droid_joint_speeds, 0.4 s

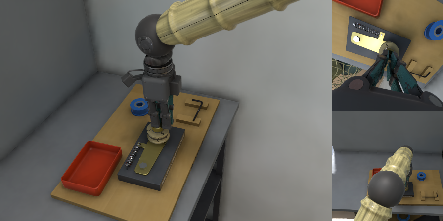R joints 135 -12 37 79 -21 -59 166, 758 205 112, 0 0 -100, 86 -50 0, 8. Torso joints 482. Camera 142 322 660, 75 -16 -64, -24 -97 -5

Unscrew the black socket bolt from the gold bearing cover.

[-0.16, 0.17, 0.26, -0.04, -0.40, -0.12, -1.20, 1.00, 0.000]
